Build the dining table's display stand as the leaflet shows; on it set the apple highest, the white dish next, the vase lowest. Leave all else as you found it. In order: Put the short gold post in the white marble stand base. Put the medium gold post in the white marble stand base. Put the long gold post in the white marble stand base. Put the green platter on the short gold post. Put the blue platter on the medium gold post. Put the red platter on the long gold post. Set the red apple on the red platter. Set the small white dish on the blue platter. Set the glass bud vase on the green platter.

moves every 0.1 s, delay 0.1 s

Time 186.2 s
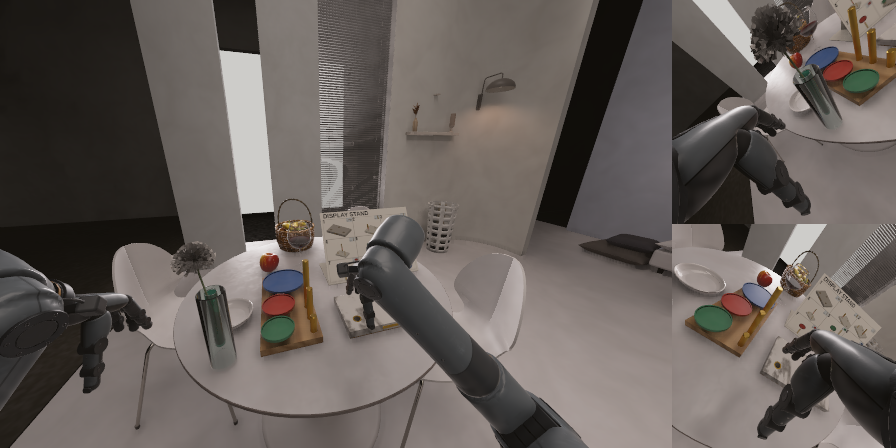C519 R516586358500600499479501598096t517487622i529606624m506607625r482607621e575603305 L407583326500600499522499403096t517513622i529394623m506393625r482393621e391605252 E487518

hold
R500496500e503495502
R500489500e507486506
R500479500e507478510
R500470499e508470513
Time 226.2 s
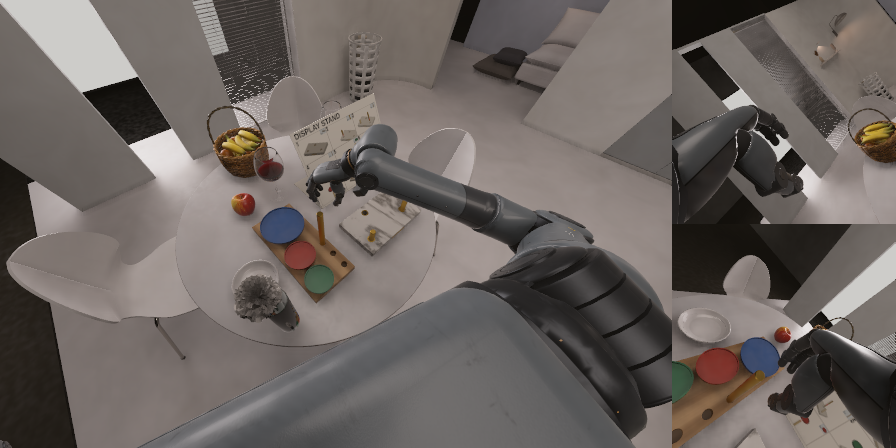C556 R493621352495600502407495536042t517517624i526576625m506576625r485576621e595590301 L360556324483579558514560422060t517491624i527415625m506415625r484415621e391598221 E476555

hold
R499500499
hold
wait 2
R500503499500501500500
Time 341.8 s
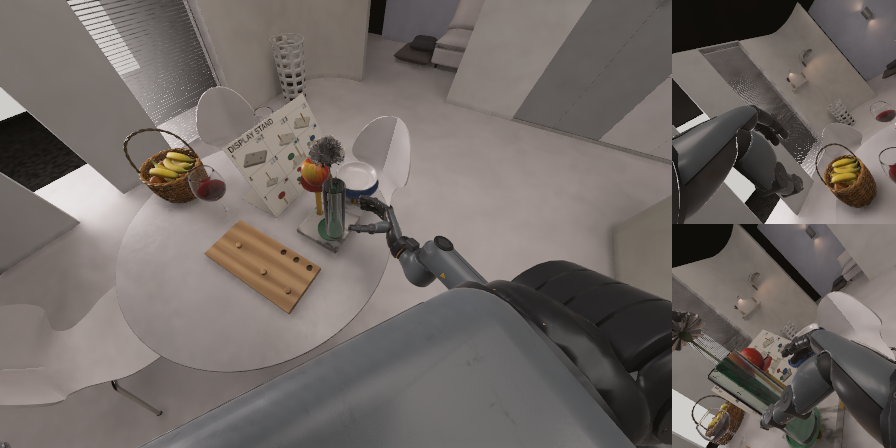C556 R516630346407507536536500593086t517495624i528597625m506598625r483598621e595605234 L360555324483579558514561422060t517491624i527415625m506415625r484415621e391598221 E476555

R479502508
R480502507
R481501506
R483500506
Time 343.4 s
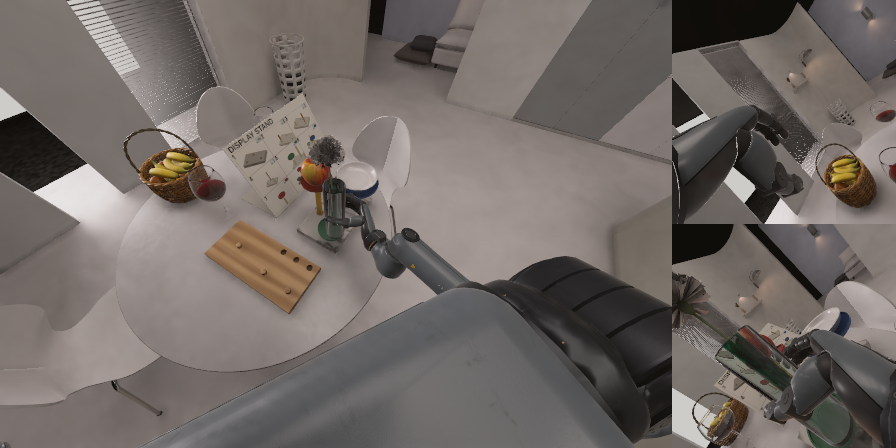C556 R502631352407507536536500593061t517506624i527583625m506584625r484584621e593610246 L360555324483579558514561422060t517491624i527415625m506415625r484415621e391598221 E476555

Rt500504500i500495500m500495500r500495500
Rt500499500i500499500m500495500r500495500
Rt500501500m500499500r500500501
Rt501514499i500494499m500498499r500499500
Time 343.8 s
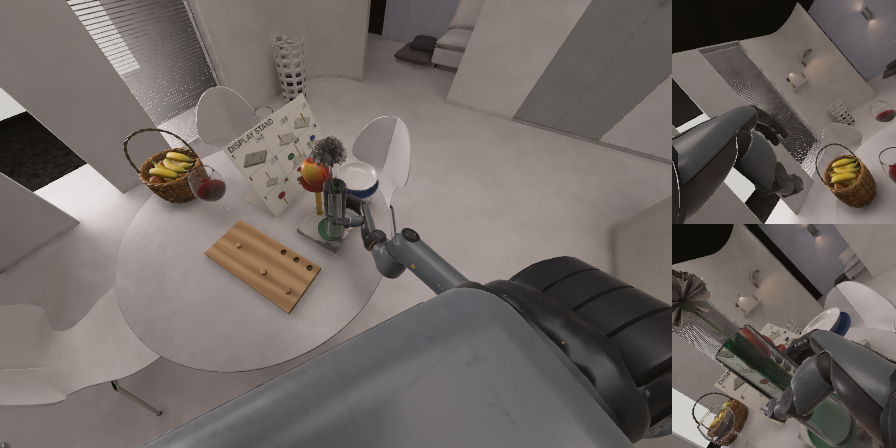C556 R502631352407507536536500593057t517506624i527580625m506579625r485579621e593610246 L360555324483579558514561422060t517491624i527415625m506415625r484415621e391598221 E476555

Rt502528497i499487498m500495498r500497499
Rt502535494i499482497m500491498r500495499
Ri499482497m500490498
Rt502533493i498479496m500488498
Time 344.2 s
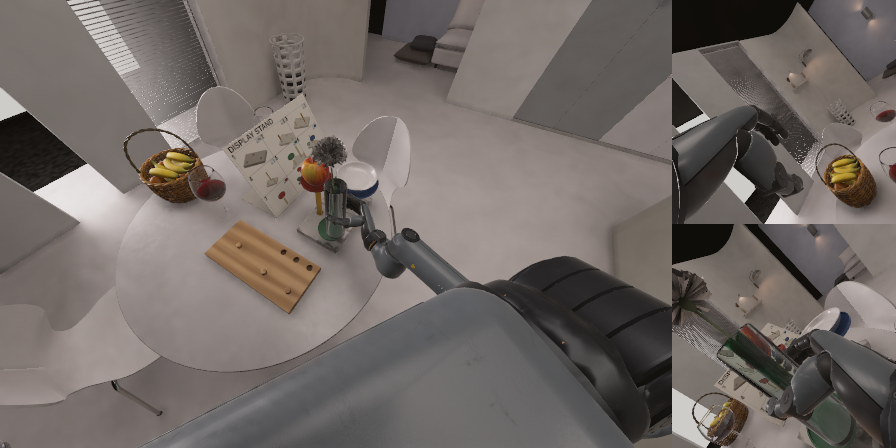C556 R502631352407507536536500593052t517511623i527579624m506580624r484580621e593610246 L360555324483579558514561422060t517491624i527415625m506415625r484415621e391598221 E476555

R500498500
R500496500
R499494500r500494499
R499492501e501499502
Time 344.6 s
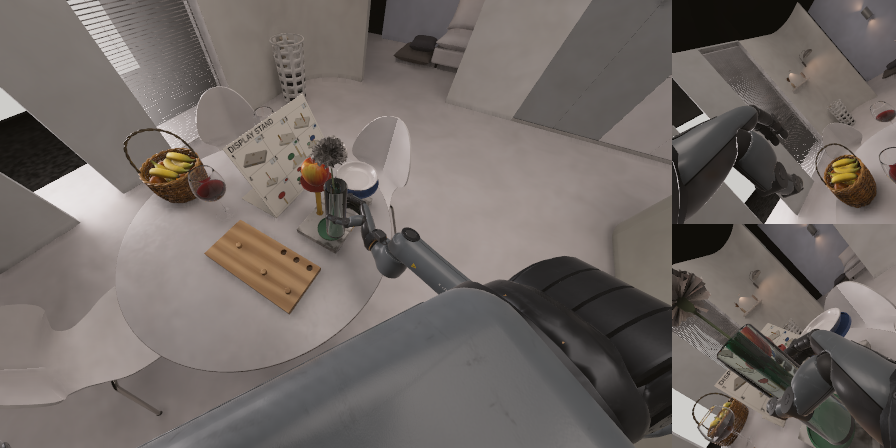C556 R501630352407507536536500593051t516511623i526579624m506579625r484580621e594609247 L360555324483579558514561422060t517491624i527415625m506415625r484415621e391598221 E476555

R497492502e501500505
R496493504e502500509
R495495505e502500510
R495498505t505534493e500501509
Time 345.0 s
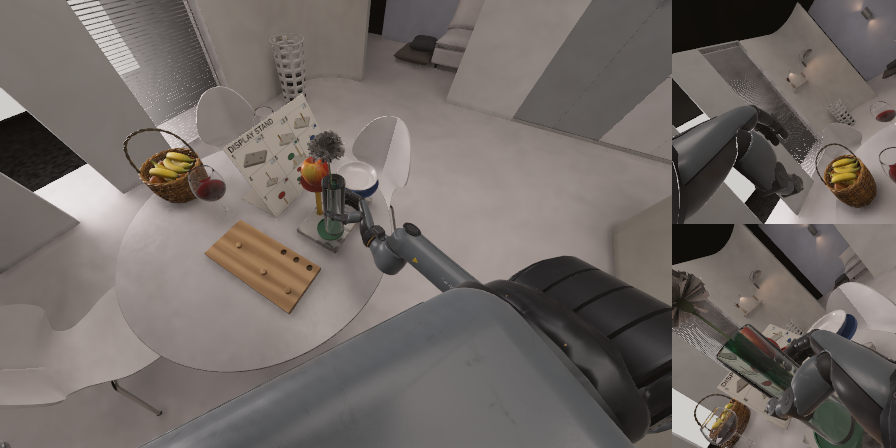C556 R500628354407507536536500593051t516511623i526579624m506579625r484580621e594610250 L360555324483579558514561422060t517491624i527415625m506415625r484415621e391598221 E476555

R496499503e500501507
R497499502e500500505
Re500500503
hold
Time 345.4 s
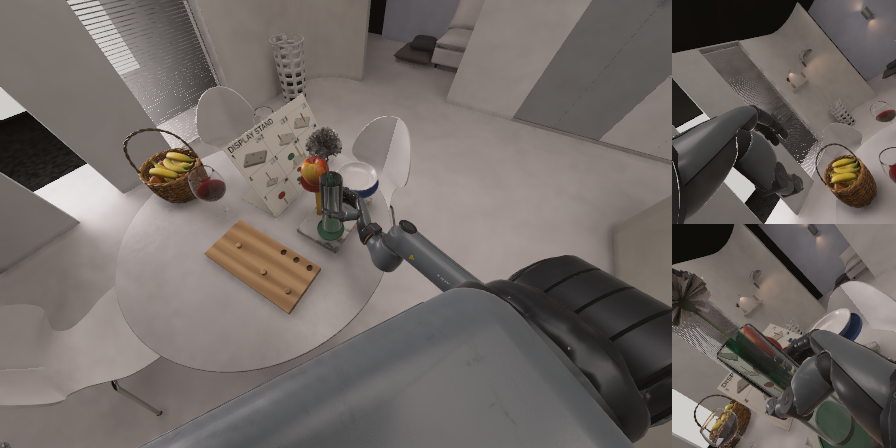C556 R498628355407507536536500593051t517511623i526579624m506579625r484580621e594610252 L360556324483579558514561422060t517491624i527415625m506415625r484415621e391598221 E476555

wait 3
R500500499
R500501499
R500504500
R500506500
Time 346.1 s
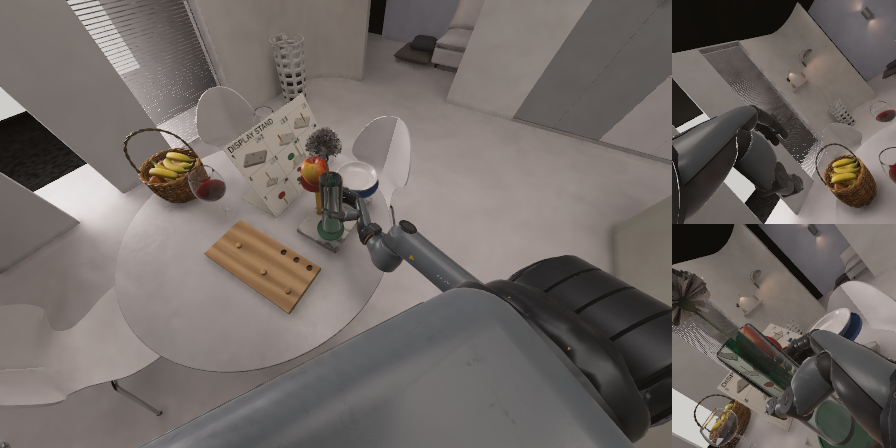C556 R498628355407507536536500593051t517511623i526579624m506579625r484580621e593610251 L360555324483579558514561422060t517491624i527415625m506415625r484415621e391598221 E476555

R499506500
R499506499
R500505499
R500503500
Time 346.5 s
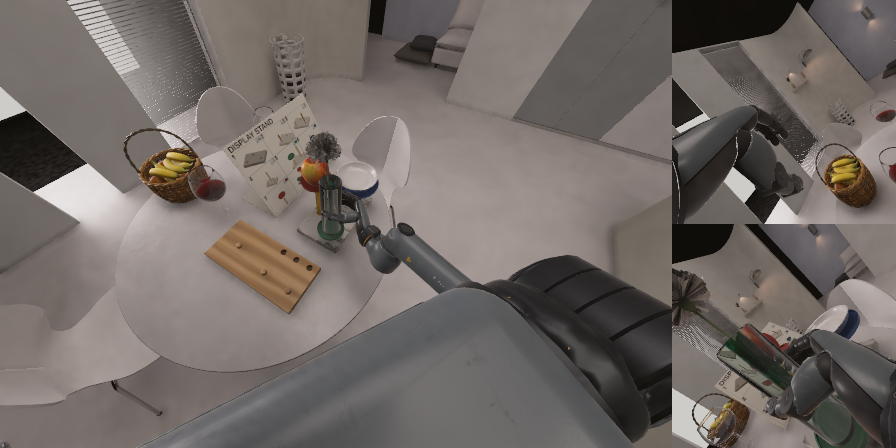C556 R498631355407507536536500593051t517511623i526579624m506579625r484580621e591612249 L360555324483579558514561422060t517491624i527415625m506415625r484415621e391598221 E476555

R500501500
R500501500t503526496i499485498m500491498r500496500
R501500499t501509500i500495500m500497500r500499500
R500499499500500500500t500499500i500501500m500501500r500501500
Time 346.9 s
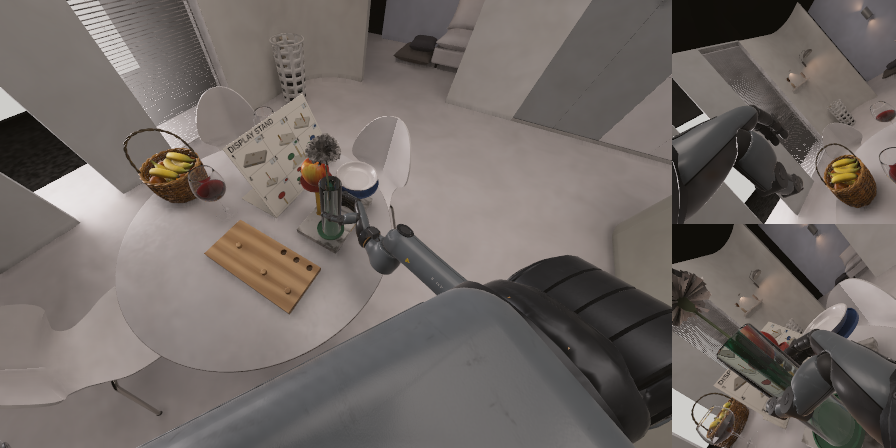C556 R498632355407507536536500593052t517511623i526579625m506579625r484580621e590612249 L360555324483579558514561422060t517491624i527415625m506415625r484415621e391598221 E476555

Rt500499500i500501500m500501500r500501500
R500499500t500499500i500502500m500502500r500502500
Rt500499500i500502500m500502500r500503500
Rt500496500i501505500m500506500r499505500
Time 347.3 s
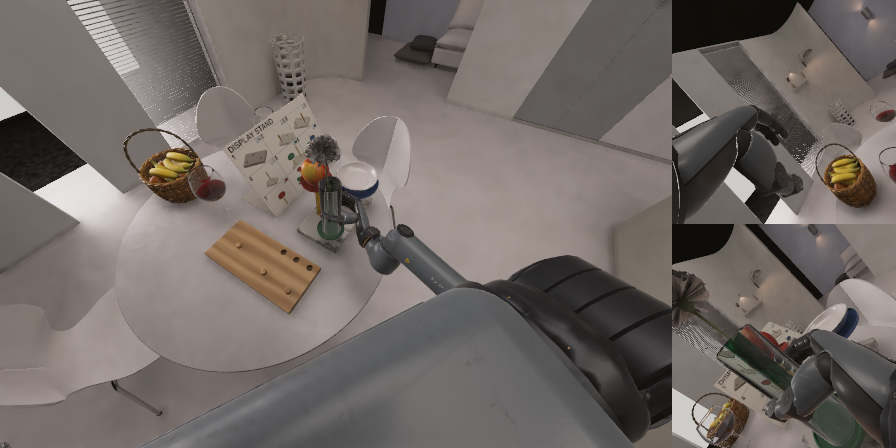C556 R498632355407507536536500593057t516508623i527581625m506581625r484582621e590612249 L360555324483579558514561422060t517491624i527415625m506415625r484415621e391598221 E476555

Rt500492500i501510500m500511500r499510500
Rt500488500i501515500m500515500r499514500
R504500499
R509500497
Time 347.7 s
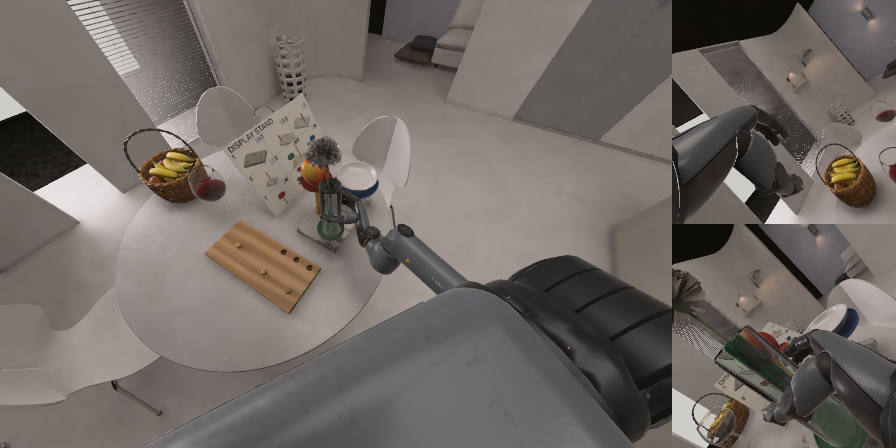C556 R498632355407507536536500593080t516498624i528594625m506594625r483594621e591612249 L360555324483579558514561422060t517491624i527415625m506415625r484415621e391598221 E476555

R515500494
R521500492t501500500
R525500490
R526500490
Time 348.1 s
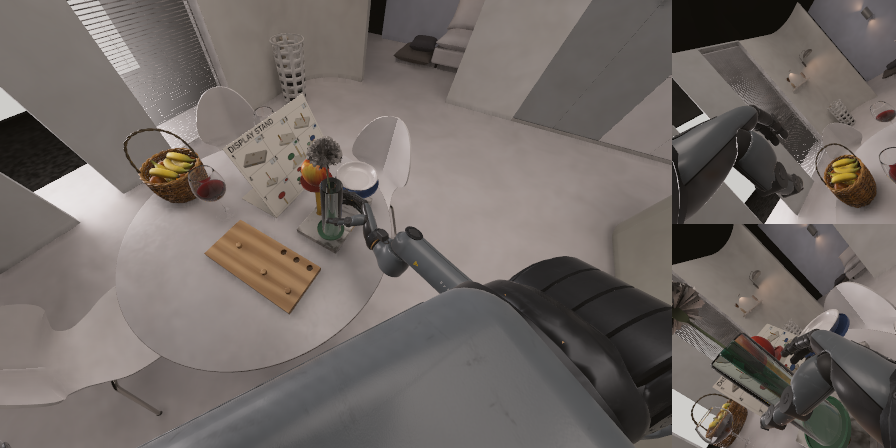C556 R506632352407507536536500593086t517495623i528598625m506598625r483598621e593609242 L360555324483579558514561422060t517491624i527415625m506415625r484415621e391598221 E476555

R526497490
R525494491
R525487491
R525480491
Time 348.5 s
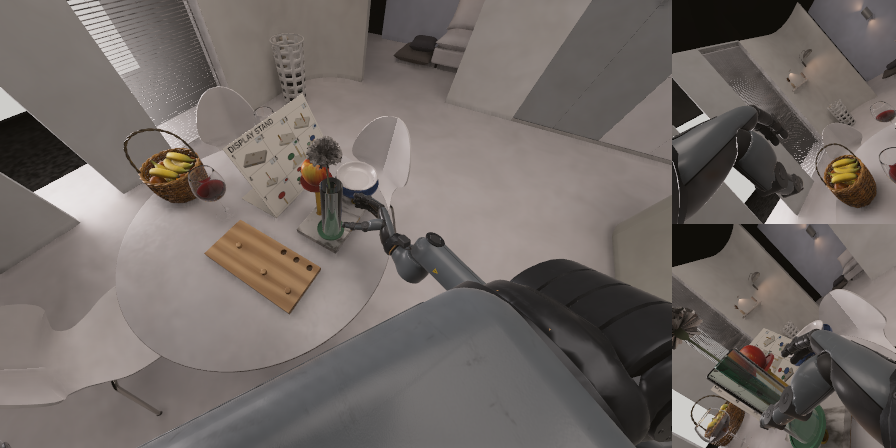C556 R517630348407507536536500593086t517495623i528598625m506598625r483598621e597603234 L360555324483579558514561422060t517491624i527415625m506415625r484415621e391598221 E476555

R524475491
R523473491
R519476492
R514481494
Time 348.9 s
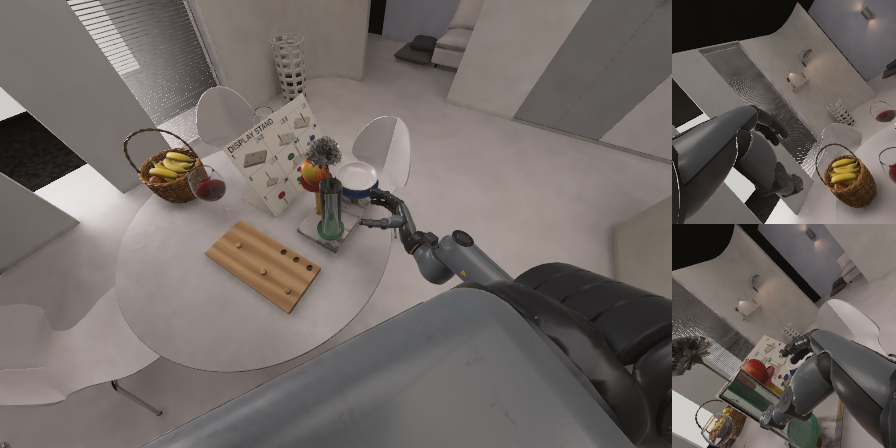C556 R527619344407507536536500593086t517495623i528598625m506598625r483598621e604592228 L360555324483579558514561422060t517491624i527415625m506415625r484415621e391598221 E476555

R509488497
R504494499
R502498500
hold
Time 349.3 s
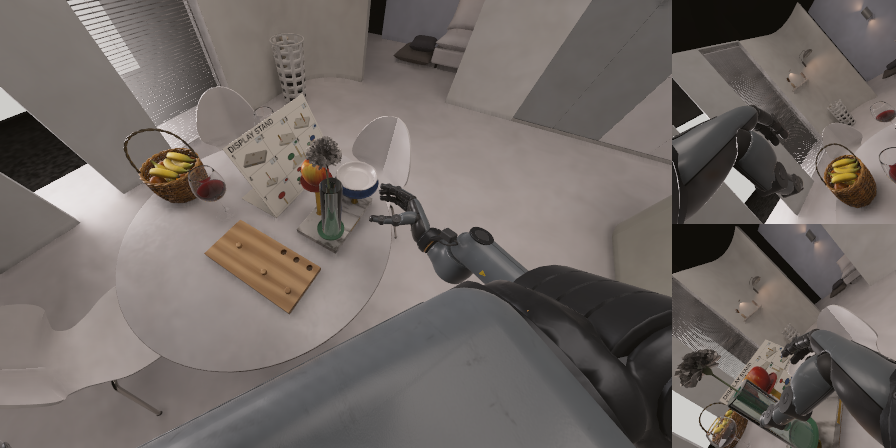C556 R531614342407507536536500593086t517495623i528598625m506598625r483598621e605589227 L360555324483579558514561422060t517491624i527415625m506415625r484415621e391598221 E476555

R500500500
hold
hold
hold
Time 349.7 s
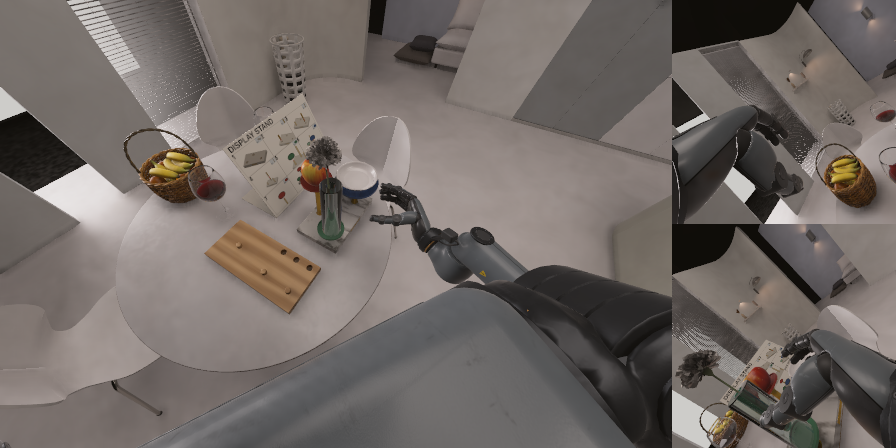C556 R531614342407507536536500593086t517495623i528598625m506598625r483598621e605589226 L360555324483579558514561422060t517491624i527415625m506415625r484415621e391598221 E476555

hold
hold
hold
hold
